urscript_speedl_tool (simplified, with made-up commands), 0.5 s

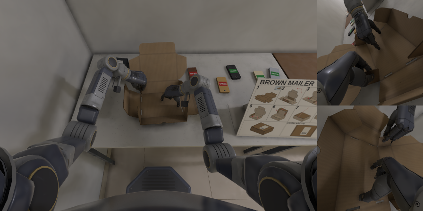R 66 667 420, 0 100 1, -92 0 40, 56, tips 16 -2 125, 15 95 126, 6 43 74, -10 40 66, -21 39 59. L -98 615 472, 0 99 14, -99 2 -11, 0, tips 14 -41 123, 17 -53 126, 7 -43 65, -9 -41 57, -21 -41 52. Base. Head 0 59. Camera 683, 0 86 51, 100 0 0

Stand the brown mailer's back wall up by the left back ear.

right: speedl(in_tool([0.001, -0.001, -0.001, 0.00, 0.00, 0.00]), a=5)
right: rq_move(147)
right: set_thumb([-0.003, 0.002, -0.001])
right: set_index([-0.002, -0.002, -0.001])
right: set_middle([0.000, 0.000, 0.000])
right: set_ring([0.000, 0.000, 0.000])
right: set_little([0.000, 0.000, 0.000])
left: speedl(in_tool([0.050, 0.004, 0.040, 0.03, -0.28, 0.05]), a=5)
left: rq_move(255)
left: set_thumb([0.000, 0.000, 0.000])
left: set_index([0.000, 0.000, 0.000])
left: set_middle([0.000, -0.002, -0.003])
left: set_ring([-0.001, -0.005, -0.003])
left: set_little([0.000, -0.001, -0.002])
set_base([0.000, 0.000, 0.000])
set_head([0.00, 0.00])
